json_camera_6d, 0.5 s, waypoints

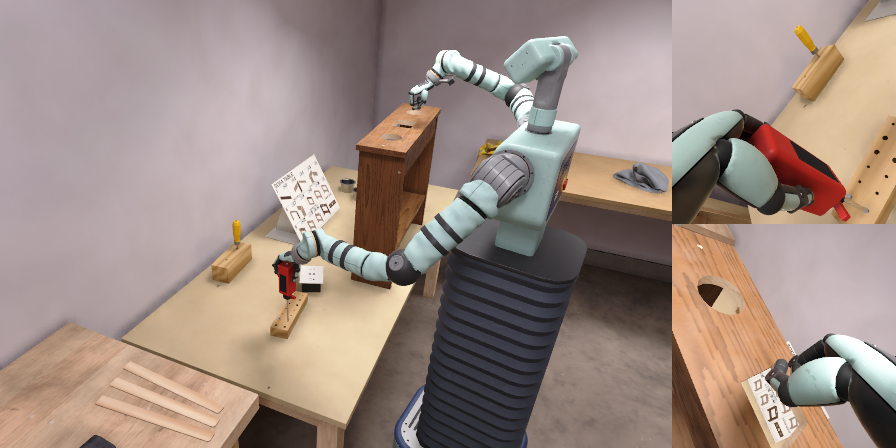R 297 -418 1746, -4 88 47, -100 -1 -5, 0, tips 29 54 86, 17 35 54, 5 34 53. L -153 163 1481, -12 84 52, 83 37 -41, 37, tips 12 -14 105, 17 -63 105, 3 -63 105. Base. Camera 1787, 4 -88 -47
{"right": {"position": [0.297, -0.418, 1.746], "rotation": [0.041, 0.476, -0.878, -0.998, -0.013, -0.053], "gripper": 0.000, "thumb": [0.029, 0.054, 0.086], "index": [0.017, 0.035, 0.054], "middle": [0.005, 0.034, 0.053]}, "left": {"position": [-0.153, 0.163, 1.481], "rotation": [0.543, -0.386, 0.746, 0.832, 0.371, -0.413], "gripper": 0.037, "thumb": [0.012, -0.014, 0.105], "index": [0.017, -0.063, 0.105], "middle": [0.003, -0.063, 0.105]}, "base": [0.000, 0.000, 0.000]}

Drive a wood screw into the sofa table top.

{"right": {"position": [0.297, -0.418, 1.745], "rotation": [0.041, 0.477, -0.878, -0.999, -0.012, -0.053], "gripper": 0.000, "thumb": [0.029, 0.055, 0.085], "index": [0.017, 0.035, 0.054], "middle": [0.005, 0.033, 0.054]}, "left": {"position": [-0.151, 0.098, 1.445], "rotation": [0.544, -0.386, 0.745, 0.831, 0.371, -0.414], "gripper": 0.022, "thumb": [0.014, -0.043, 0.097], "index": [0.017, -0.051, 0.103], "middle": [0.003, -0.052, 0.102]}, "base": [0.000, 0.000, 0.000]}
